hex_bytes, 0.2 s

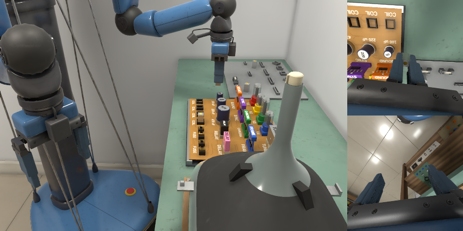R -221 360 438, 0 100 0, 66 0 75, 94. L 140 381 890, 1 100 1, 19 -1 98, 15. Base. Camera 1221, -1 51 86, 100 2 0

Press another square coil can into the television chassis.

8008008008008008000008CF5CE7FC80680276EFFF800800800
